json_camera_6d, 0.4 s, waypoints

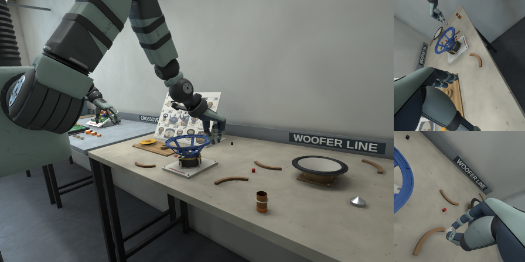R 61 30 729, 13 96 25, 90 -22 37, 1, tips 12 30 104, 13 49 106, 6 38 53, -9 36 47. L -423 -40 1053, 8 97 24, -92 -2 40, 81, tips 13 18 100, 17 -93 103, 3 -97 101, -11 -97 98. Base. Camera 351, -7 -97 -23
{"right": {"position": [0.061, 0.030, 0.729], "rotation": [-0.410, -0.181, 0.894, 0.903, -0.218, 0.370], "gripper": 0.001, "thumb": [0.012, 0.030, 0.104], "index": [0.013, 0.049, 0.106], "middle": [0.006, 0.038, 0.053], "ring": [-0.009, 0.036, 0.047]}, "left": {"position": [-0.423, -0.040, 1.053], "rotation": [-0.390, 0.253, -0.885, -0.917, -0.019, 0.399], "gripper": 0.081, "thumb": [0.013, 0.018, 0.100], "index": [0.017, -0.093, 0.103], "middle": [0.003, -0.097, 0.101], "ring": [-0.011, -0.097, 0.098]}, "base": [0.000, 0.000, 0.000]}

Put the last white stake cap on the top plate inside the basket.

{"right": {"position": [0.065, 0.032, 0.728], "rotation": [-0.411, -0.179, 0.894, 0.903, -0.215, 0.372], "gripper": 0.000, "thumb": [0.015, 0.044, 0.099], "index": [0.015, 0.036, 0.100], "middle": [0.006, 0.038, 0.053], "ring": [-0.009, 0.036, 0.047]}, "left": {"position": [-0.419, -0.039, 1.051], "rotation": [-0.391, 0.253, -0.885, -0.917, -0.023, 0.398], "gripper": 0.081, "thumb": [0.012, 0.017, 0.100], "index": [0.018, -0.097, 0.100], "middle": [0.003, -0.096, 0.101], "ring": [-0.011, -0.098, 0.098]}, "base": [0.000, 0.018, 0.000]}
